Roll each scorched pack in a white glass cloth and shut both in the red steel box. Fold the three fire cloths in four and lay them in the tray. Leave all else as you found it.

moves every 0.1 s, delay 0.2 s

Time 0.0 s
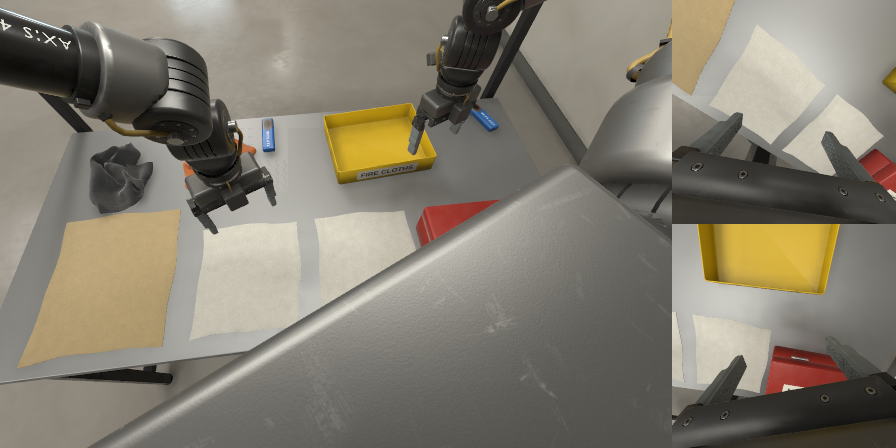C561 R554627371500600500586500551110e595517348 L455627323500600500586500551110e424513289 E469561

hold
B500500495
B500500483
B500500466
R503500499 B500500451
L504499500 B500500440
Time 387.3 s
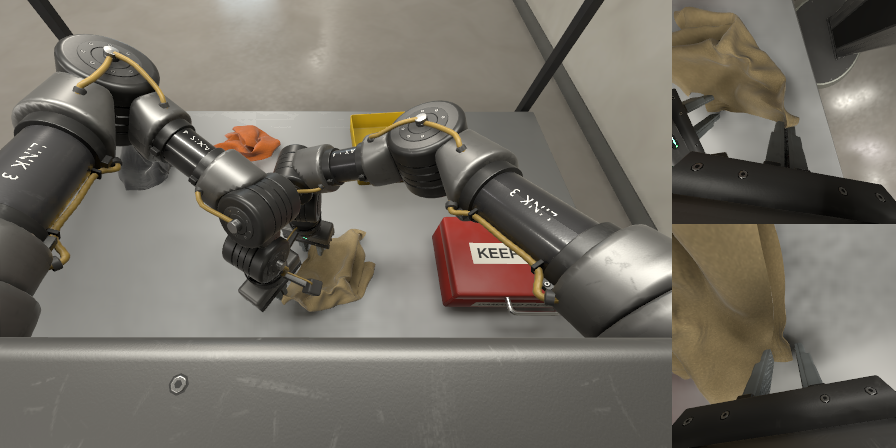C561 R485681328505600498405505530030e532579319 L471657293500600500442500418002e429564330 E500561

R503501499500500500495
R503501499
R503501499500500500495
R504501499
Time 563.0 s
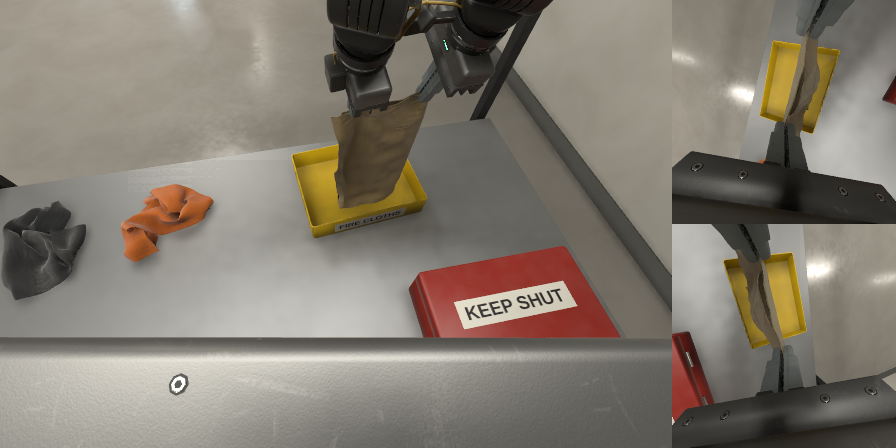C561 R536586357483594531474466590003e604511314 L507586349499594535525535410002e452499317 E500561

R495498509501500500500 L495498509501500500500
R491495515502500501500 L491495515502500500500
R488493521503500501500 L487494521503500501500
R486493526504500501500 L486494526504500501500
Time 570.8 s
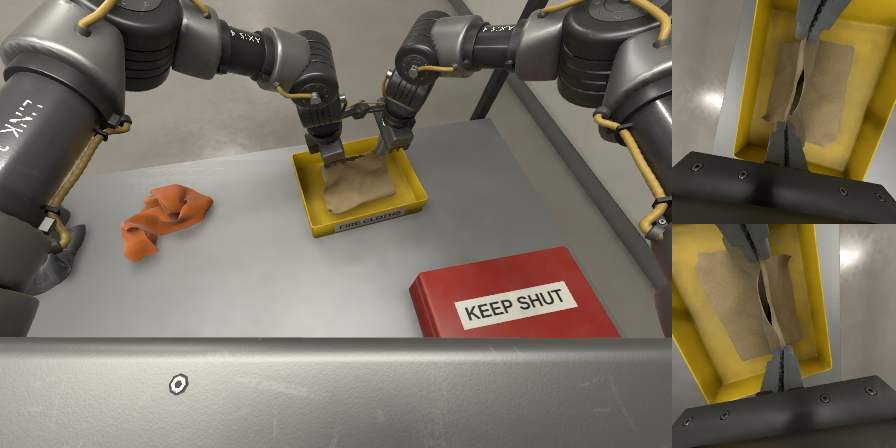C561 R527646380488598517474481595003e575550330 L498646372511597523526519405002e445545331 E500561

R497515510501500500500 L497515510501500499500
R497514509 L497514509501500499500
R498514508 L497514507
R497513506501500501500 L498513506501500500500
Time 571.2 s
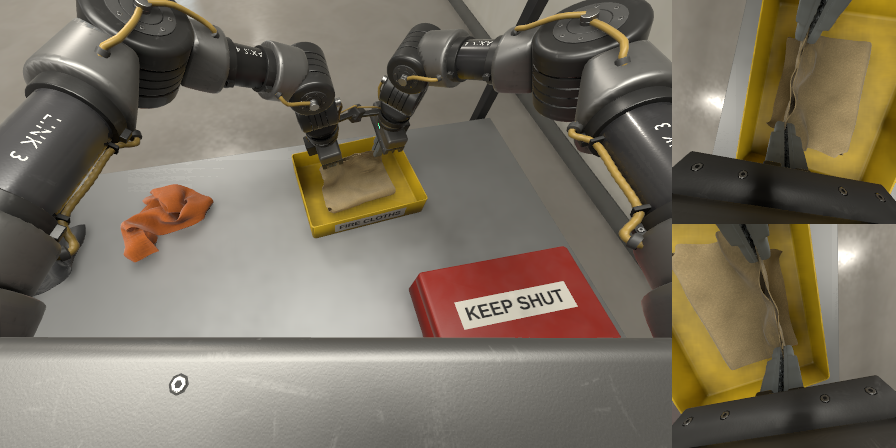C561 R526652384488598517474480594003e570555330 L497652376513596524527520406002e445550330 E500561

R498513505 L499513506
R499513505 L499513505
R499512505 L499512504
R499511504 L499511503
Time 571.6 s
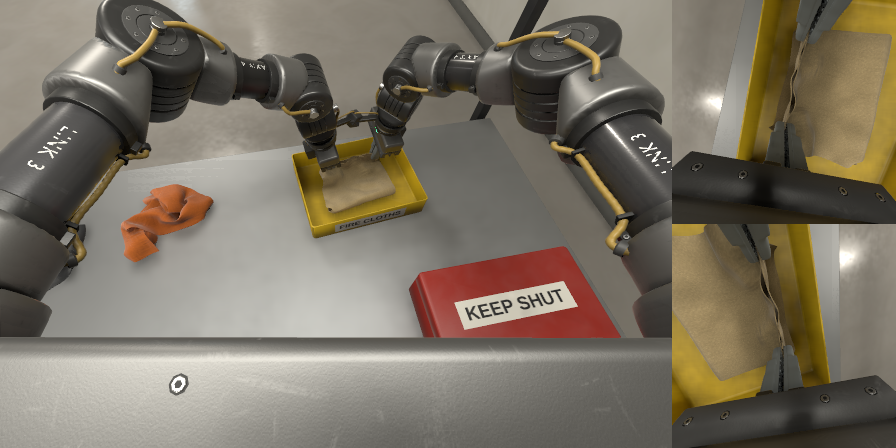C561 R525657387487598518474479594003e566560330 L496657378513596525527521406002e446555330 E500561

R499510502 L499510503e500513498
R499507502 L499508502
R499505501 L499505501
hold
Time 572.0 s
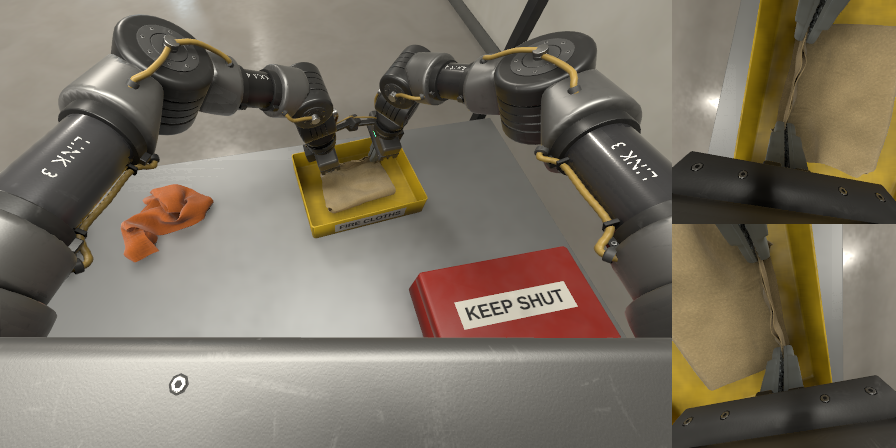C561 R525661388487598518474479594003e564563329 L496661379513596525527521406002e447559330 E500561

hold
hold
L500500500
R500500500499500500510 L500501501500500500510
R500501501499500499506 L500501501499500500507
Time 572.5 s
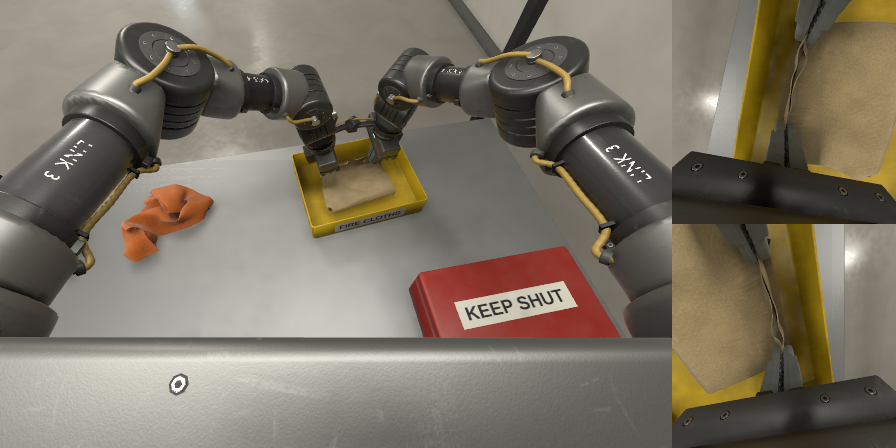C561 R525662388487597518474479594003e563564329 L496662380513596525527521406002e447560330 E500561

R500501501499500499512 L500501501499500500512
R499500502 L499500502
R499500502499500500514 L499500502499500499510
R499499503 L499499503
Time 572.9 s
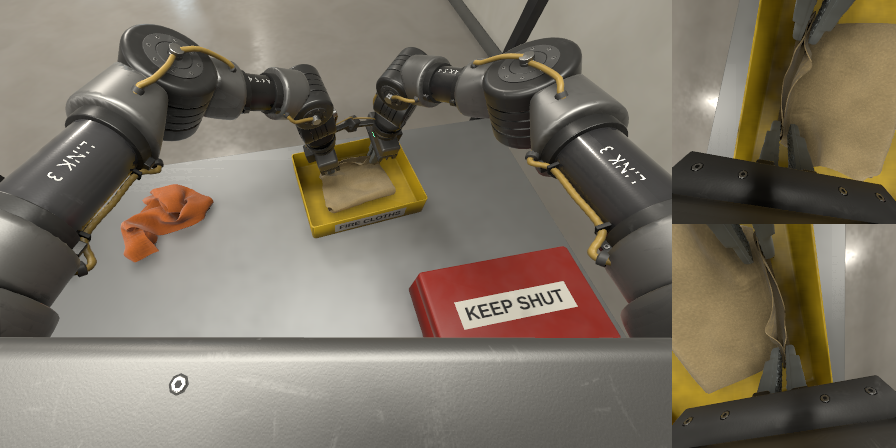C561 R525662388488598517474480594014e561565329 L496662380513596524527520406011e448561329 E500561

R500499504500500500505 L498498504500500500505
R501497504 L497496503
R502494503501500500503 L497493502
R502485502502500501500 L497486500502500500500
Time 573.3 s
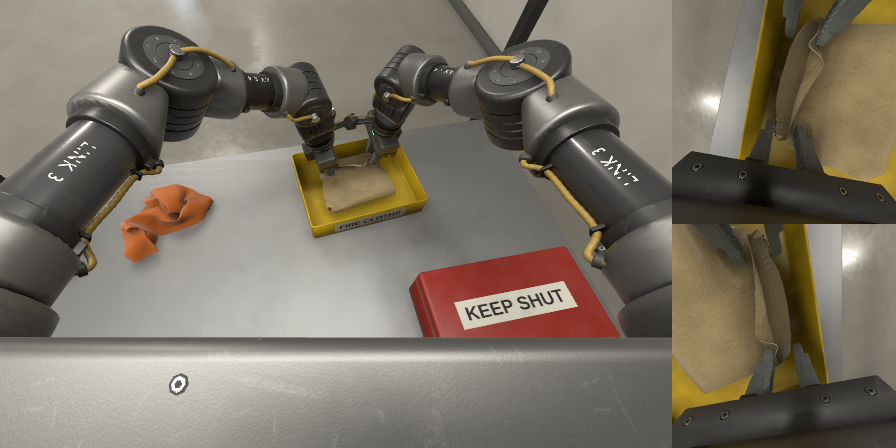C561 R525662390488598517474481594026e559565329 L495661382513596523527519406027e448561329 E500561

R502477501502500501500 L497478499503500501503
R504471499503500501500 L497471497504500501500
R505467496504500502500 L496467493504500502500
R507462490505500502500e539468500 L494462487505500502500
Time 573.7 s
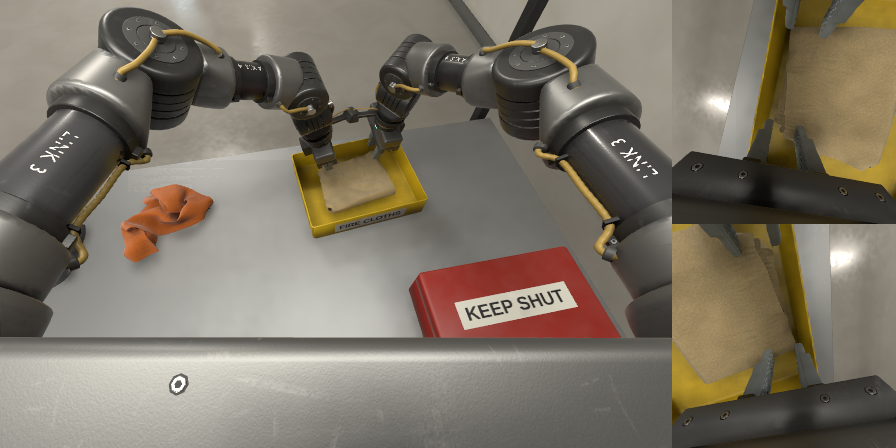C561 R526654390487597520474478594029e565559330 L494654381512596527526523406030e444555330 E500561

R508457484506500503500e543464497 L493457480505500502500e481462500
R509457478506499503500 L491457474506500502500e482459499
R509459475505499503500 L490458470505500503500
R508465472 L490465467
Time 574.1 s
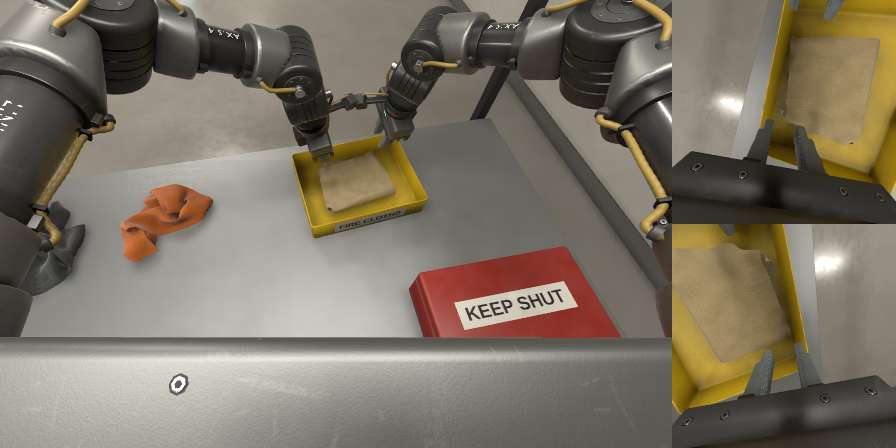C561 R529638385484595527474469592029e582546329 L491638374510594534526531408030e436540331 E500561

R507470472 L491470467500499502500
R507475469 L489476464
R507478466 L489478461498499501500
R508480464498500499500e517481491 L488481458497500501500e492477494
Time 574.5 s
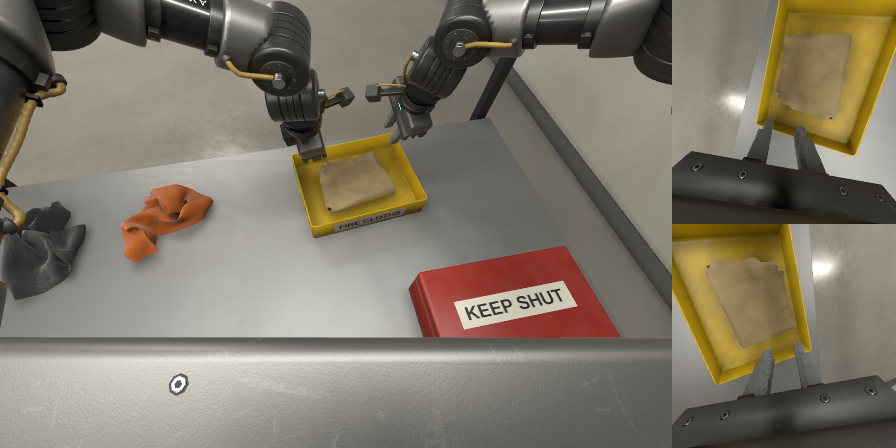C561 R532625374482594530475467591029e593537325 L487625361507593536526533409030e431529329 E500561

R508484464e514483492 L489483458
R506489471498500499500e512486493 L491489466498500501500
R504494480 L494494477498499501500
R502498491 L497499489
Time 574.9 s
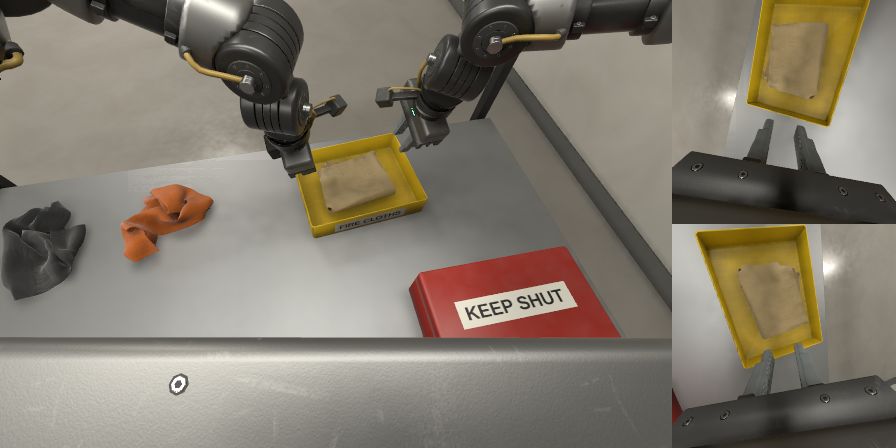C561 R534619361483594529474468591029e599531322 L483618346506594534525532409030e427521327 E500561

R501500498499500500500 L499500497
hold
hold
hold
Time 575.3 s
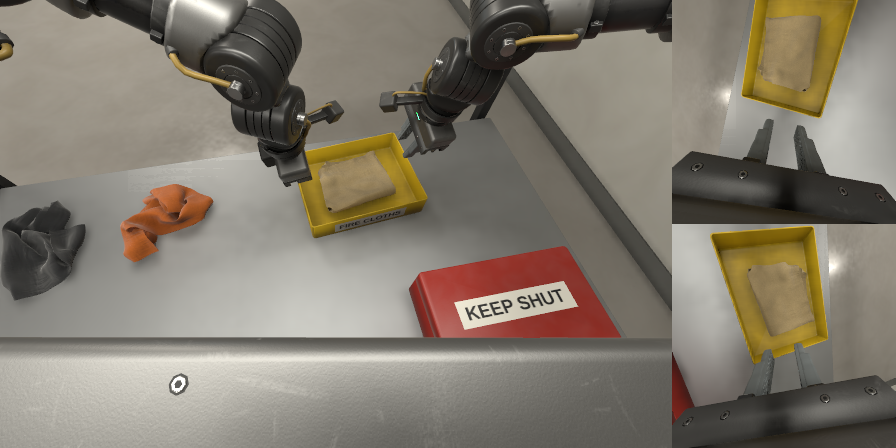C561 R535618358483595527474469592029e600530321 L482618343505594533526531408030e428520326 E500561

hold
L493500498500502501500
L484501496499505503503
L470501493499509505500
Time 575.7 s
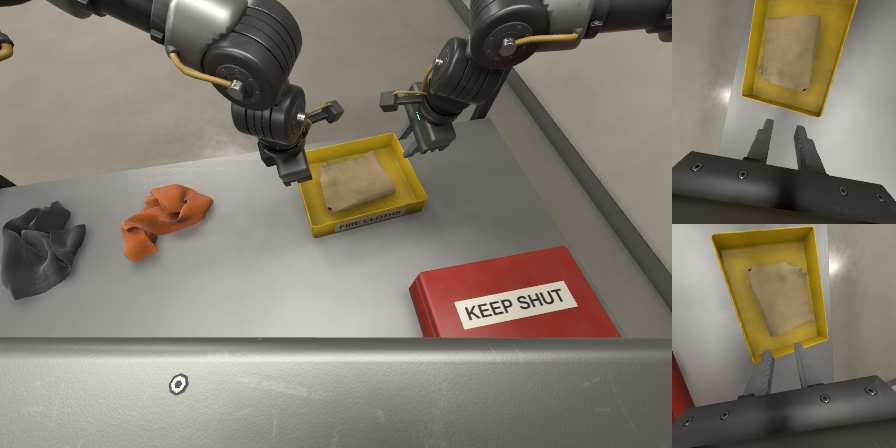C561 R535618358483595527474469592029e600530322 L481618343505594533525531408030e427520327 E500561

L459502490498512506504
L451502489498514507500
L448503488498515507500
L449504489498515508500e457500488
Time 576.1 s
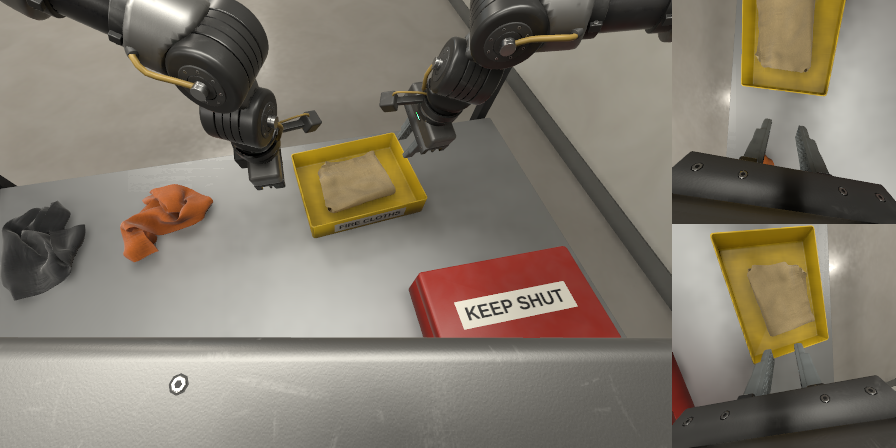C561 R535618358483595527474469592029e600530322 L467619340503595530509530405035e414519325 E500561

L449504489497515508504e459499485
L451504489497515508500e458499483
L451504489498515508500e459503482
L451505489498515508500e458504480
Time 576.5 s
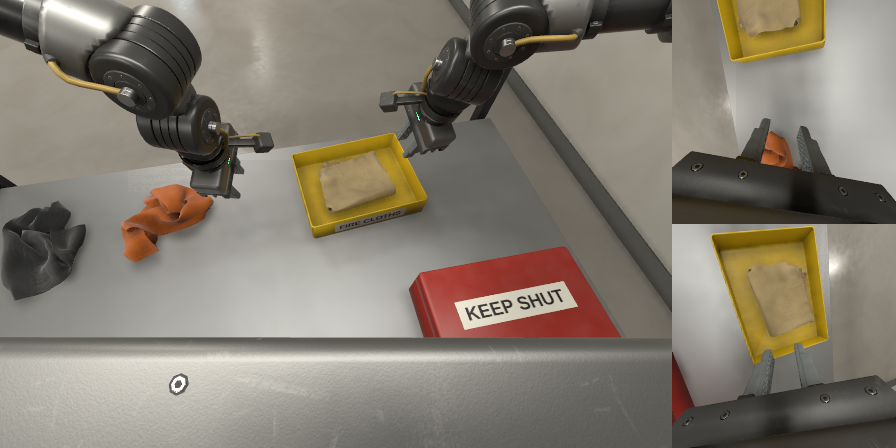C561 R535618358483595527474469592029e600530321 L449620336499596528489527404039e401519321 E500561

L451505490498516507504e458509477
L451506491497516506500e449518471
L452506493497517505500e447521466
L452508495498517504500
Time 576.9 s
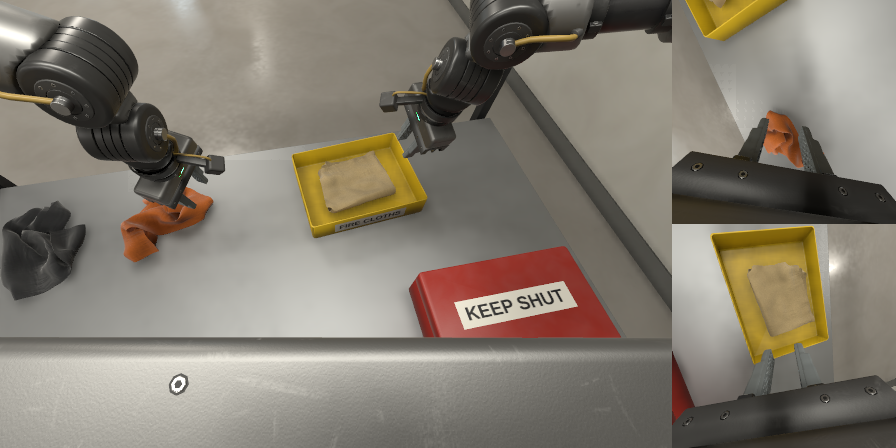C561 R535618358483595527474469592029e600530321 L430622332496597526466523409043e384521313 E500561

L453508498498517504504
R500500499 L453508499498517504500
L454508501498517504503e467520462
L455509502498516504500e471520464
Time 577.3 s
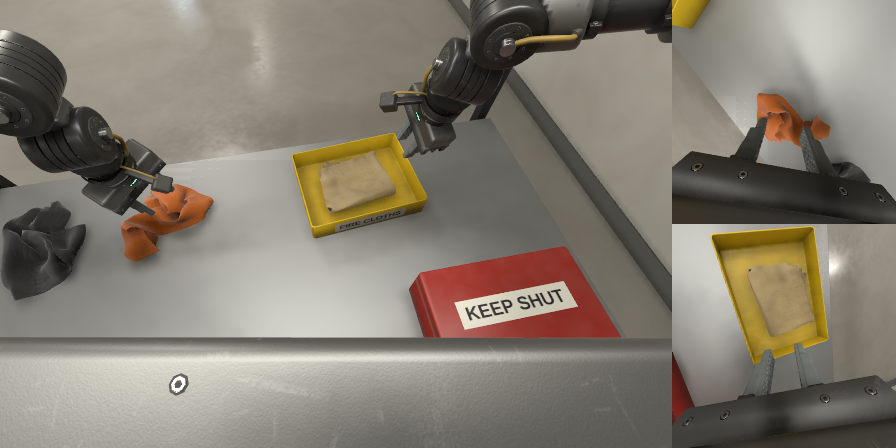C561 R535618358483595527474469592029e601530322 L409625330496597523443516420047e362531295 E500561

L458509502498515504500
L468507502498512503500
L479505502499508502500
L490502501500504501500
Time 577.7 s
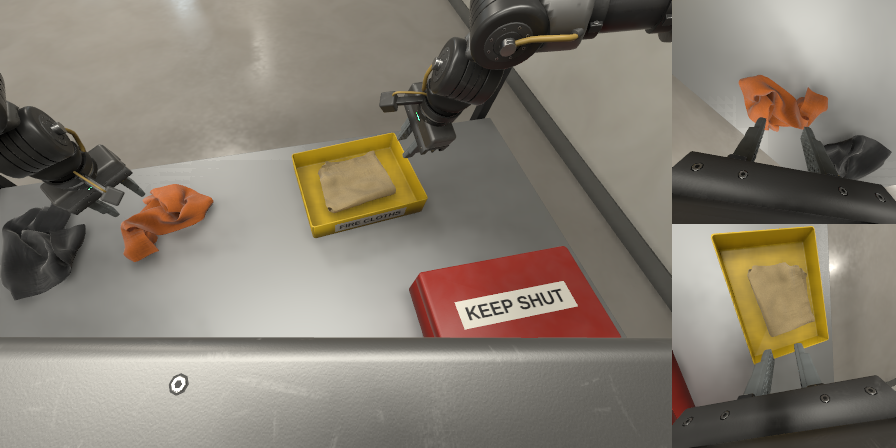C561 R535618358483595527474469592029e601530322 L393629331496598521427511432050e352537283 E500561

hold
hold
hold
L501500499500498500500
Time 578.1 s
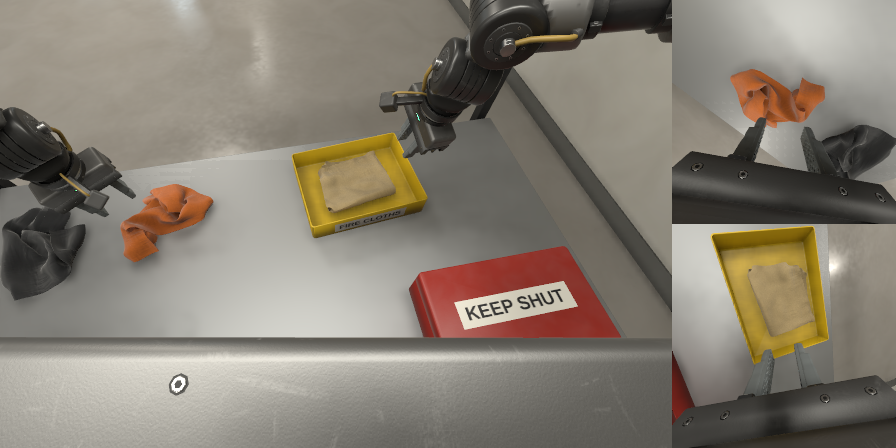C561 R535618358483595527474469592029e600530322 L390629332496598521425511435050e351538280 E500561

L502501497501495499500
L504502494502489499500
L505502491503485498500
L506503489504482498500
L506504489505481498500
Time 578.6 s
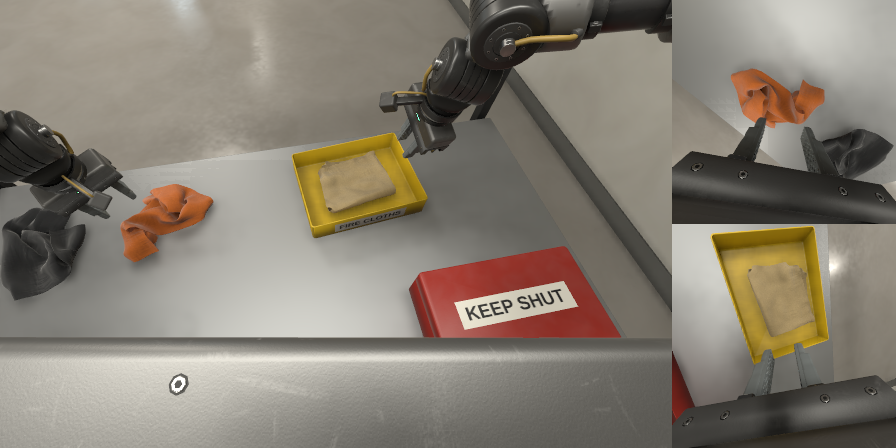C561 R535618358483595527474469592029e600530321 L391630330495597522432513428050e351538280 E500561

L505505489505481498500
L505506490504481498500
L504507490504481498500e503501506
L504508491504480497497e505500509
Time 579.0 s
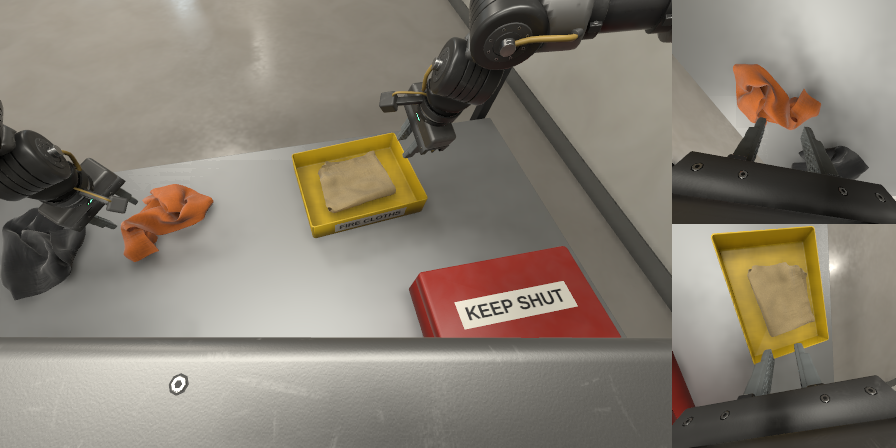C561 R535618358483595527474469592029e600530322 L393632326492596526452519414050e351540281 E500561

L503509492504480497500
L503509493504481498500
L502510494504481498500
L502510495505481498500
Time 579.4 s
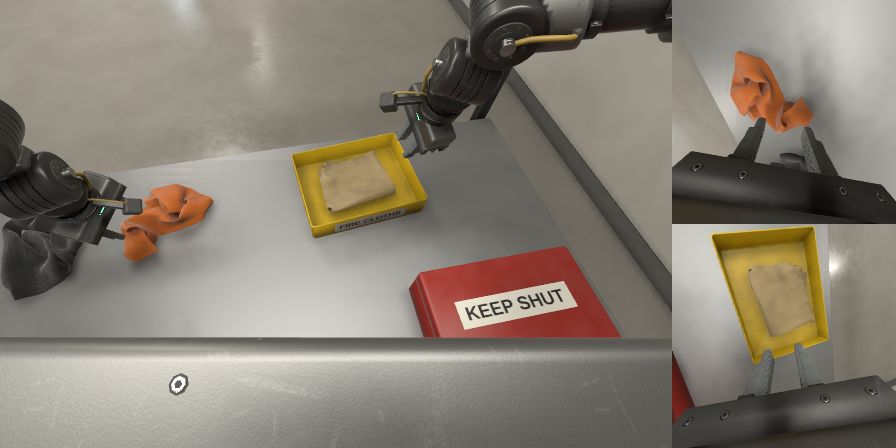C561 R535618358483595527474469592029e600530322 L394634323488595529474525407047e352540283 E500561

L501510495505480498500
L501510496504481498500
L500510498504481498500
L500511499504481498497
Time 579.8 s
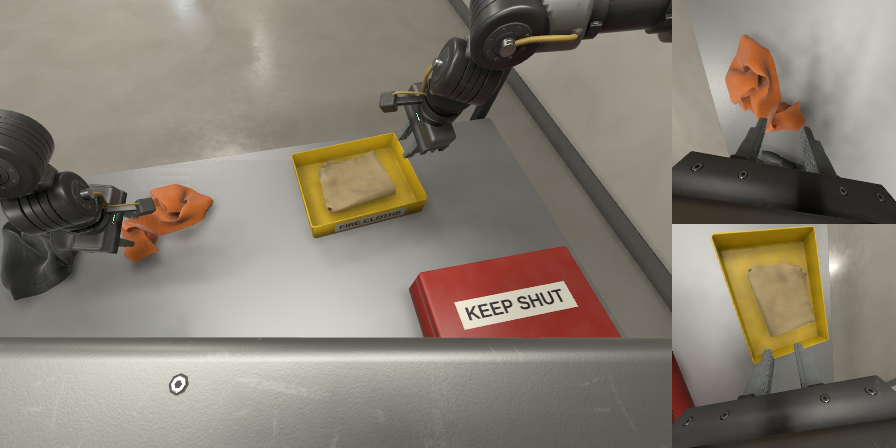C561 R535618358483595527474469592029e600530322 L395639320482593531503532405047e356543290 E500561

L499512499504481497500
L499513499505481497500
L498514499505480498500e512508516
L498516500505480498500e514508517
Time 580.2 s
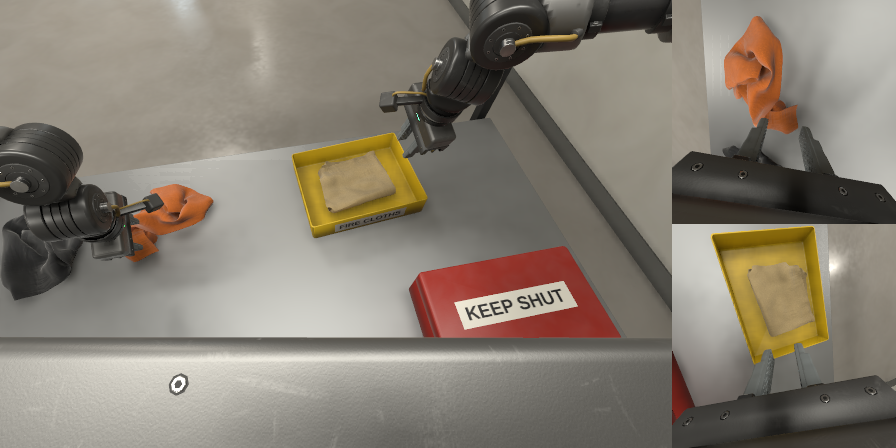C561 R535618358483595527474469592029e600530321 L395643320478593531525536410044e359545294 E500561

L498517500504481498500
L497518500504481498497
L497518500504482498500
L497518500504483498500
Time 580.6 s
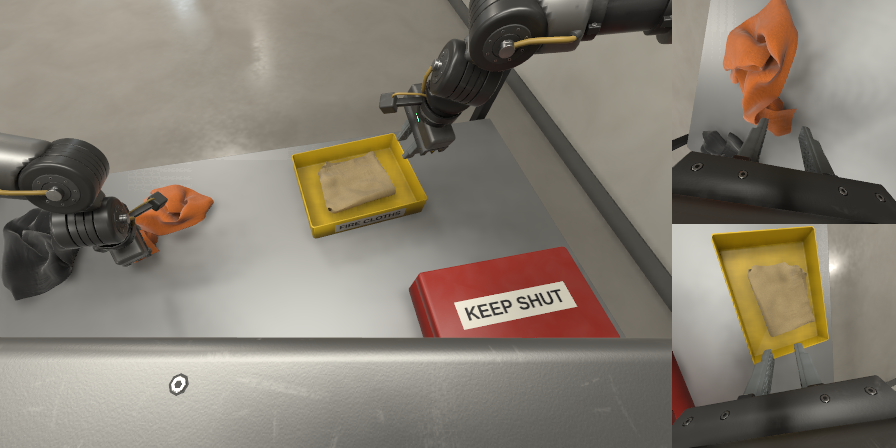C561 R535619358483595527474469592029e600530322 L394649320472591530549540423044e364549300 E500561

L498514500503487498500
L498509500502491498500
L499504500501495499500
hold
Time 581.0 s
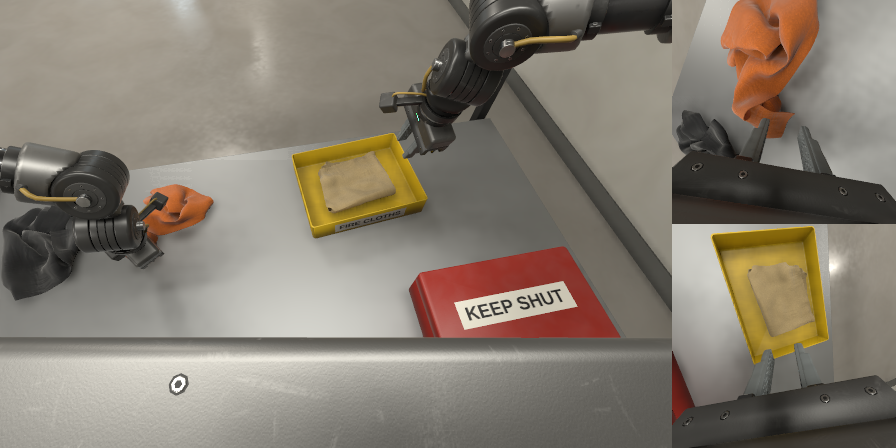C561 R535618358483595527474469592029e600530322 L393656320468591528567542439041e367555303 E500561

hold
hold
L500501501499499499500
L499502501498498497497e491500492
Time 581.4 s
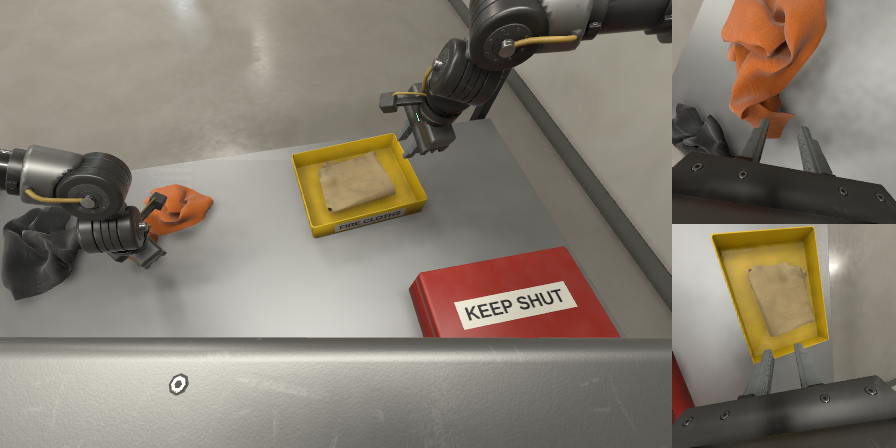C561 R535618358483595527474469592029e600530322 L393657320468591527569542442041e367555303 E500561

L497503503496495494500e483504482
L496505504494493491497e479506476
L496506504493491489500e481504477
L497507503493491488500
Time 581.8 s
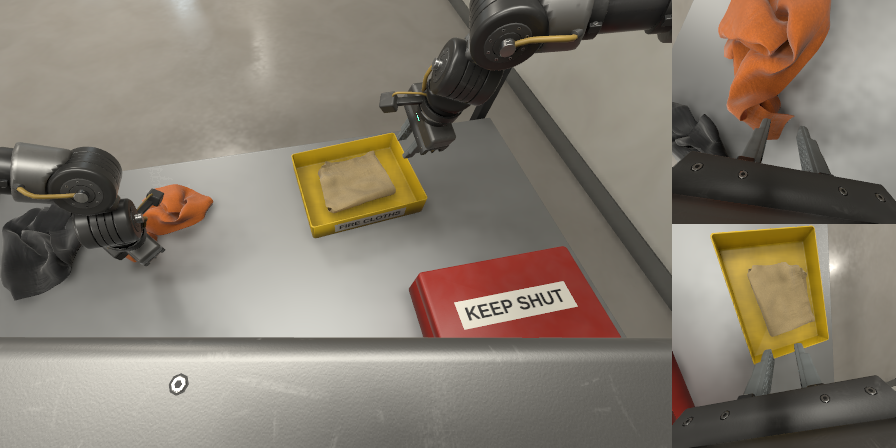C561 R535618358483595527474469592029e600530321 L392658321473594521576534444037e362556297 E500561

L499507503493491488500
L500507503493491489497
L500507501494492490500
L501508500495493492500
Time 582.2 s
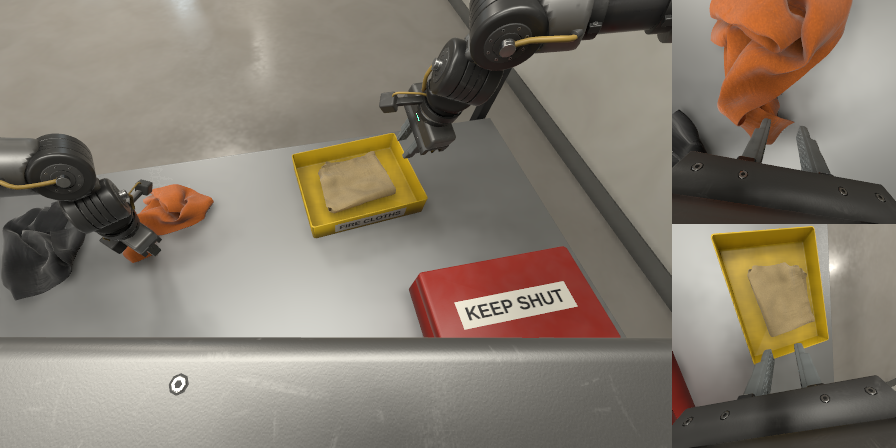C561 R535618358483595527474469592029e600530322 L391661322485598510585518451034e358557292 E500561

L501509499497496495500
L500510499
L500509499
L500508500
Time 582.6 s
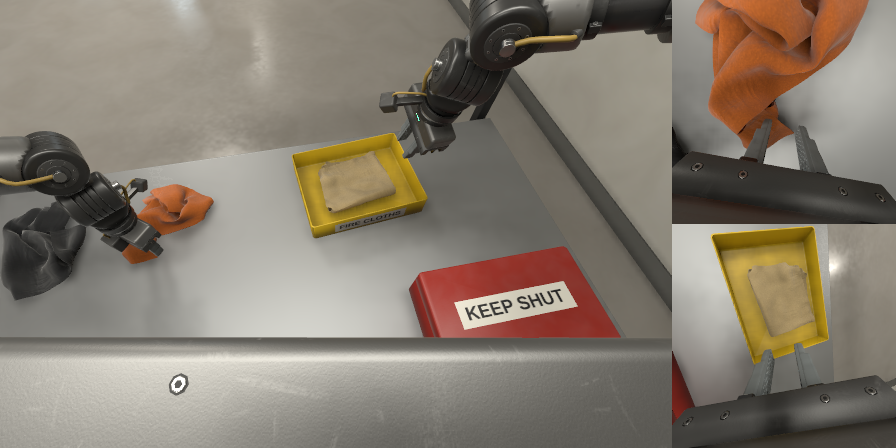C561 R535618358483595527474469592029e601530322 L391665322493600503590507457034e357559291 E500561

L500506500
L500506500
hold
L500503500
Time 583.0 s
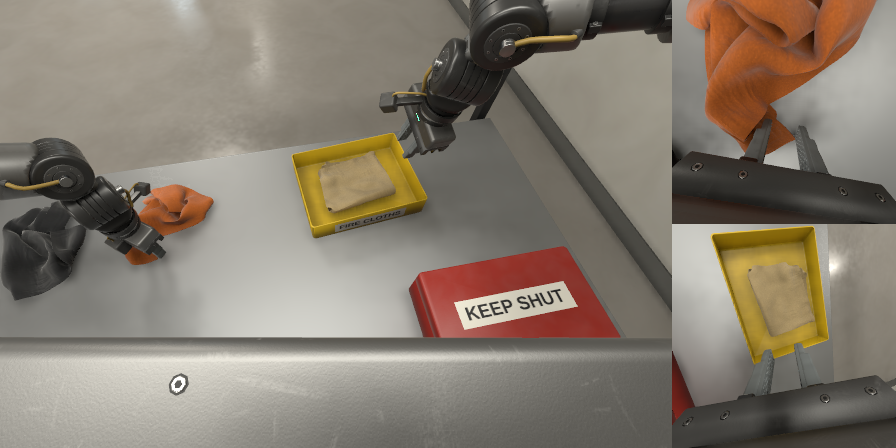C561 R535618358483595527474469592029e600530322 L391667322493600503590507457034e358560291 E500561

hold
hold
L499502500500500499496
L499502500500500499492
L498502500
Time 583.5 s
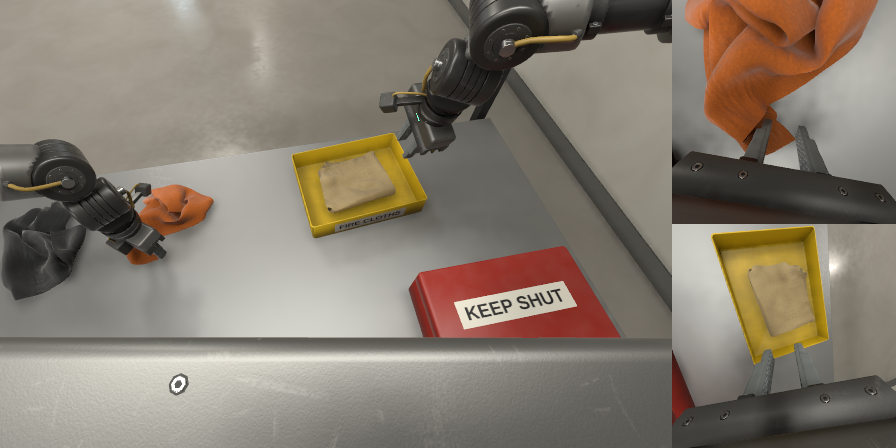C561 R535618358483595527474469592029e600530322 L391668322493600504590508457034e357560291 E500561

L498502500499500500495
L498502500
L498502501499500499496
L497502501
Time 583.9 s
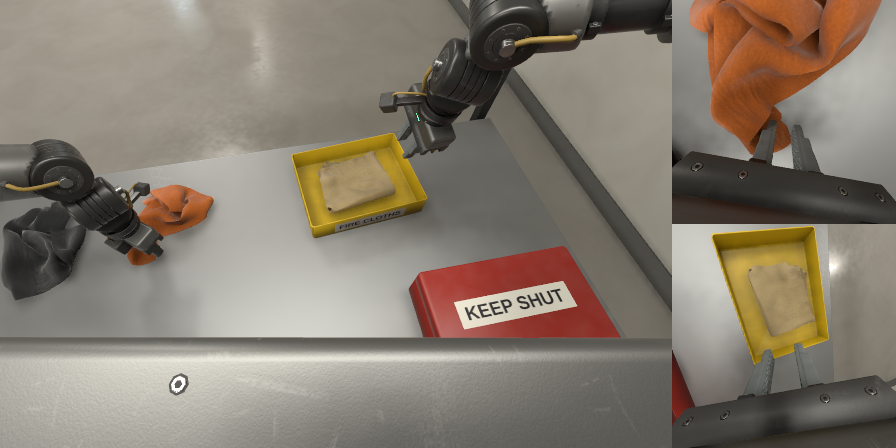C561 R535618358483595527474469592029e600530322 L391668323493600504590508457022e357560291 E500561

L497502501500500500496
L497502500500500500500
L497502500499500500493
L496502501499500500493
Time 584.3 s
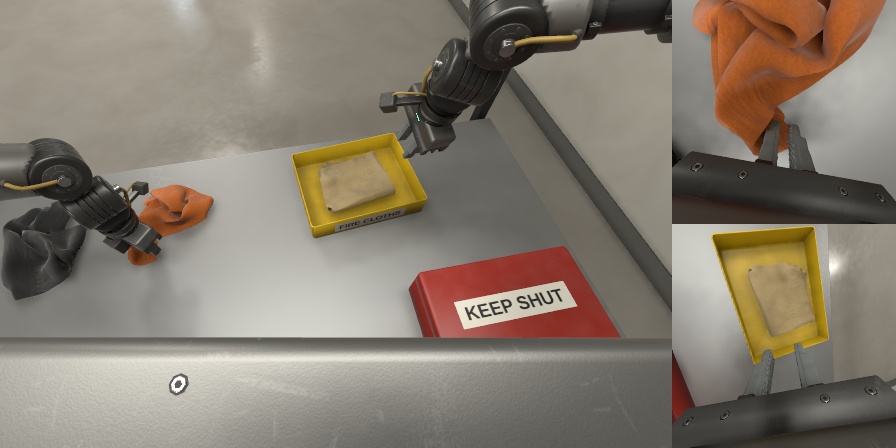C561 R535618358483595527474469592029e600530322 L390667323493600504590508457014e357560290 E500561

L496503501499500500495
L497502501
hold
hold
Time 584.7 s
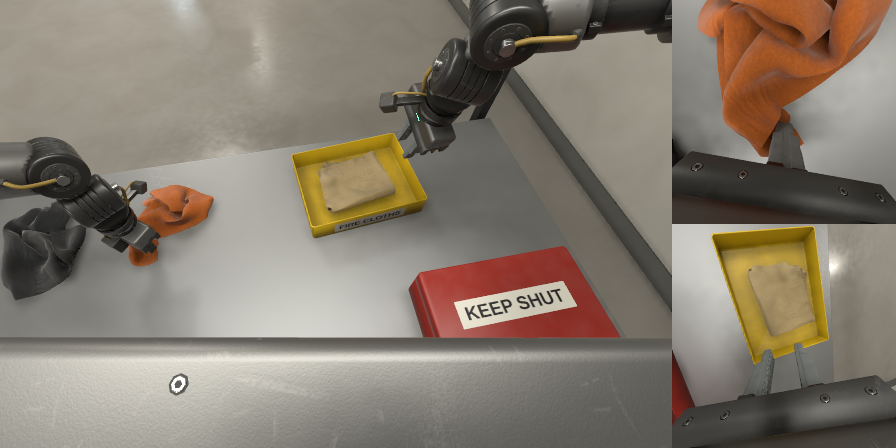C561 R535618358483595527474469592029e600530322 L389667324493600503590507457000e357560290 E500561

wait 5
L499502500
L499500500
L499498500
L500495499
L502492498
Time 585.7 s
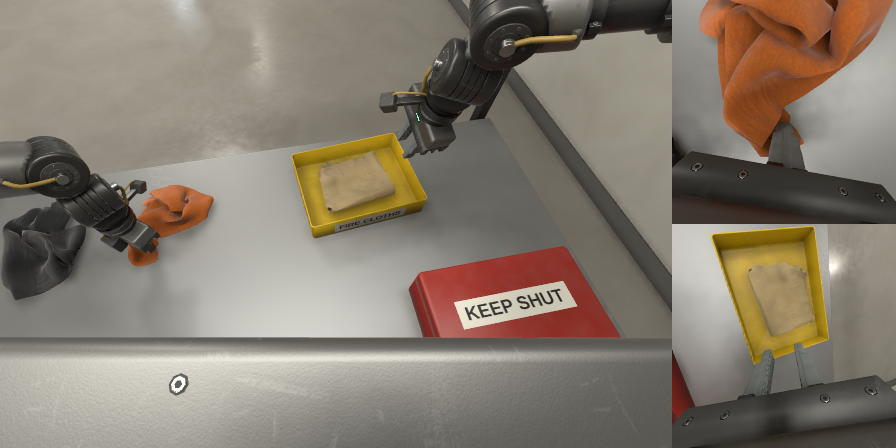C561 R535618358483595527474469592029e600530322 L389667324493600503590507457000e357560290 E500561

L506487496
L508484495
L511480494e498488500
L511480492e499487501
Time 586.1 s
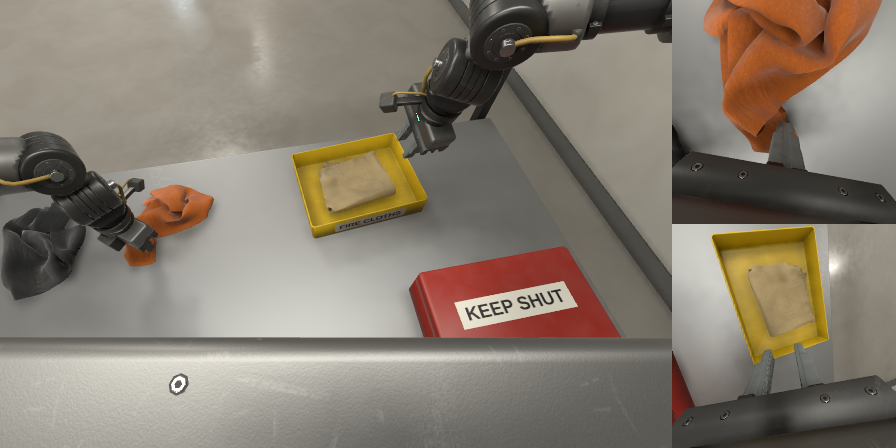C561 R535618358483595527474469592029e600530322 L390662322494600503590507457000e356558289 E500561

L510483494
L506488495500500500500
L504494498
L501498499
